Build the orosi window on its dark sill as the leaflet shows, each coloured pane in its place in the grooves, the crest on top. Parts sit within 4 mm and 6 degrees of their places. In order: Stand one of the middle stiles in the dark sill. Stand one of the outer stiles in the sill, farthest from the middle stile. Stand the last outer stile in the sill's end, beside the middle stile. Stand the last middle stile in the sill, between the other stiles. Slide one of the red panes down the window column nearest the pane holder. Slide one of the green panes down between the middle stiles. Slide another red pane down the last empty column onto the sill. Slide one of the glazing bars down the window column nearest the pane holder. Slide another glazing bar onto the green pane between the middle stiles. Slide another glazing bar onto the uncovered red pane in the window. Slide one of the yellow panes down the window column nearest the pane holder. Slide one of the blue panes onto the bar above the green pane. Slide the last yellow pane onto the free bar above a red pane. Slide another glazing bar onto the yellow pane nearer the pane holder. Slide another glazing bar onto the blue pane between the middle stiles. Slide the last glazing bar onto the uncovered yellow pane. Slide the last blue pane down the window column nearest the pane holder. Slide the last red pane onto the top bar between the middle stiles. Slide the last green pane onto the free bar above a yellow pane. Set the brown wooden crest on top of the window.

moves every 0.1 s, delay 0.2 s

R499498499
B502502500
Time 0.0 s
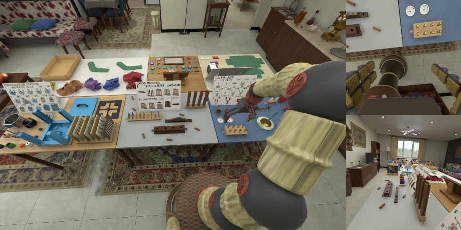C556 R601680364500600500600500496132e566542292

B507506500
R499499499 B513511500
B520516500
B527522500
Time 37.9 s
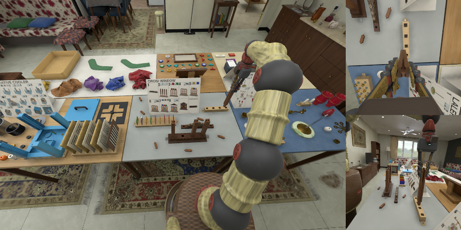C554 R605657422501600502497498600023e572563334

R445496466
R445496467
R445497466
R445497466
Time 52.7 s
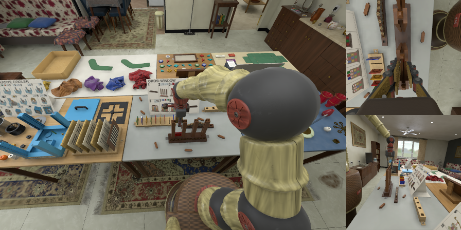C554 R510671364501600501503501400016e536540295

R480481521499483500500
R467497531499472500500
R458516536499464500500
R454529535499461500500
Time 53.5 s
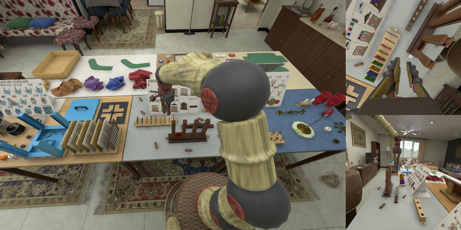C554 R490666381501600499561498421016e526546308

R456545527501463501500
R457546526501464501500
R461547524501467502500
R468548520501472502500
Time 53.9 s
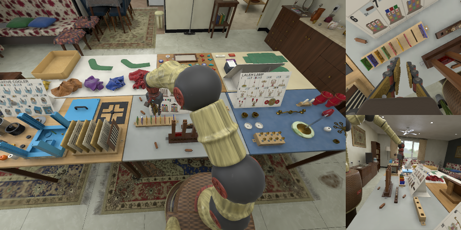C554 R472682391501600499593499462016e514559323

R480545514501482501500
R490539507501491501500
R497531504501497501500
R500523502
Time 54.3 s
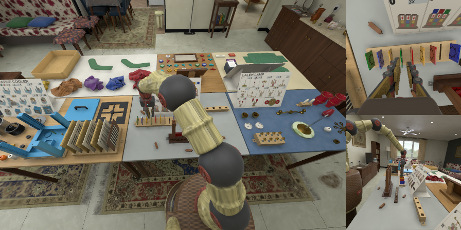C554 R460701398501600499600499500016e504574333

R500512502
R500505502
hold
hold
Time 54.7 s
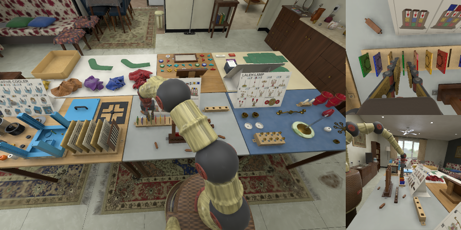C554 R459710399500600500600500503016e502580336

R500501502500500500484
hold
hold
hold
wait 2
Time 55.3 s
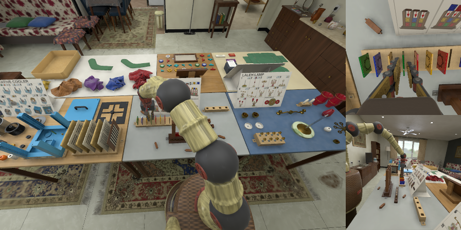C554 R459710399500600500600500503015e502580336

hold
hold
hold
hold
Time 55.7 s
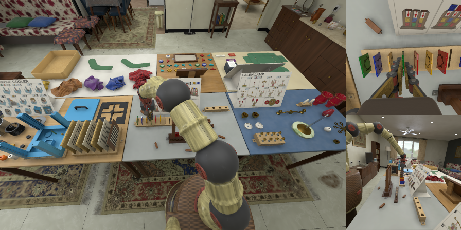C554 R459710399500600500600500503003e502580336

hold
R500495502
R501486502
R502472500500502500500
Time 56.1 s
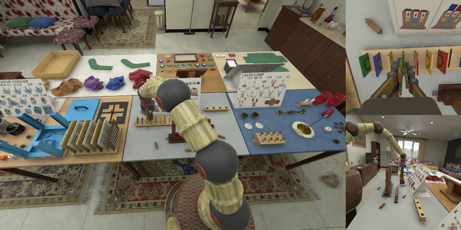C554 R459710399500600500600500503003e502580336

R506461497500505500500
R515453493500512500500
R528450488499520500500
R539452484499526500500
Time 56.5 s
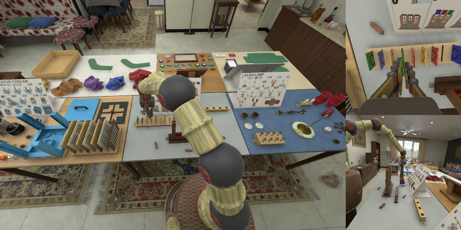C554 R460697398500600501600500498003e504573332

R545455482499529500500
R548459481498531499500
R549460481498532499500
R550462482498532499500
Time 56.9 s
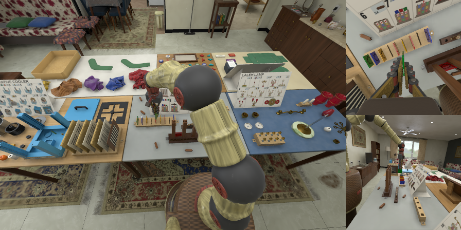C554 R475678391499600502593502463003e515557321

R551462481499531499500
R552462481499531499500
R552462480499532499500
R552464479499532499500
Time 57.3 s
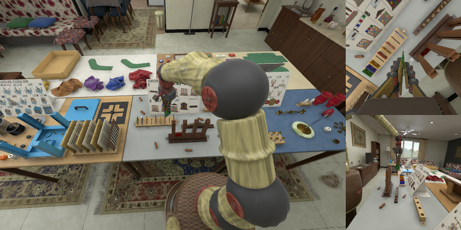C554 R495662382499600501568502427003e528545307

R552466478498532499500
R550474476498531499500
R548483476499529499500
R537497480499522499500
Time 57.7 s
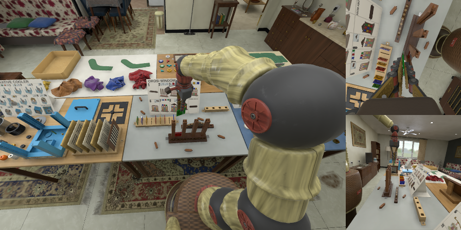C554 R515647373499600501530501405003e539537292

R522508488499514499500
R510512496
R503507501499502499500
hold
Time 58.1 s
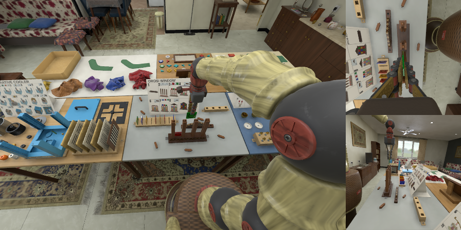C554 R528646365499600500504500400003e543534282

hold
hold
hold
R500506503
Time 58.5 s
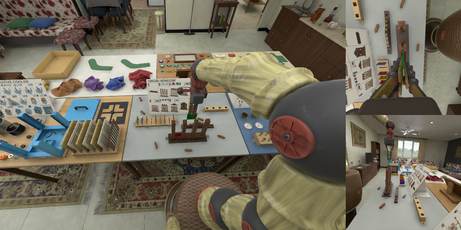C554 R528647365500600500503500400003e543534282

R500513503
R500518502
R501521501
R501529501
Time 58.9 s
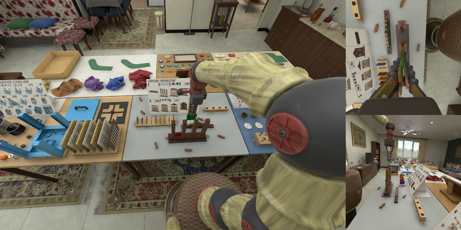C554 R528650365500600500503500400003e543535283

R501539501
R500547502
R500549502
R501549502
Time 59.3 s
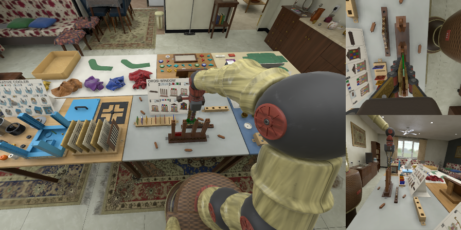C554 R528663365500600499503499400003e542537289

R501549502
R501549501
R501547502
R501538502
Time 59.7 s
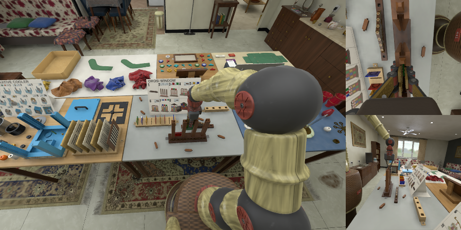C554 R528683365500600499503499400003e541543299

R501527502
R500514502
hold
hold
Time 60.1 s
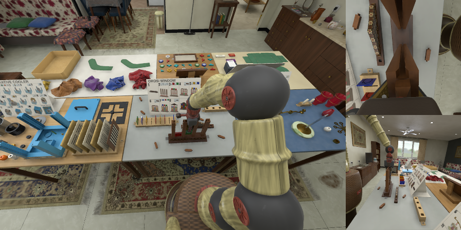C554 R528697365500600500503500400003e539549308

R501501501
hold
hold
hold
R501501502500500500510
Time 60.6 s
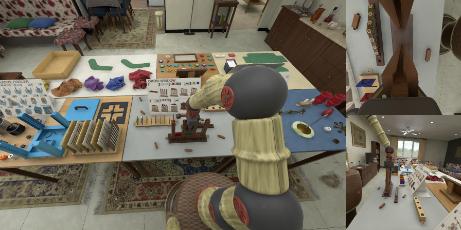C554 R528697365500600500503500400003e539550309

hold
hold
hold
hold
hold
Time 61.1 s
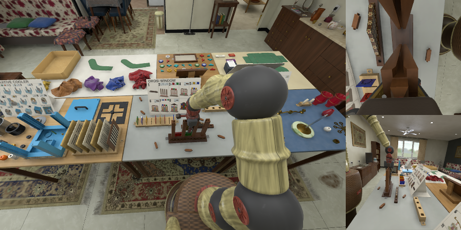C554 R528697365500600500503500400014e539550309

R500499502
R500493502
R501484502
R501472502
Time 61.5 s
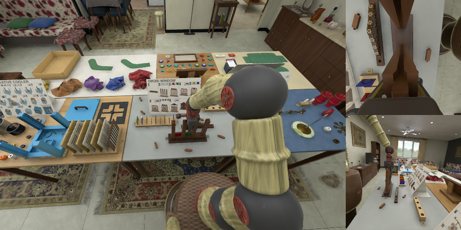C554 R528697365500600500503500400016e539550309

R501462502
R500455502
R501455501
R501455502
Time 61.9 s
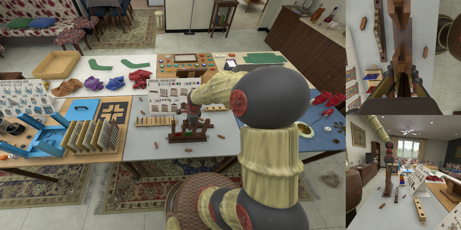C554 R528684365500600501503501400016e540545302

R501456502
R499458504499499500500
R497464506499497500500
R490476517499487500500
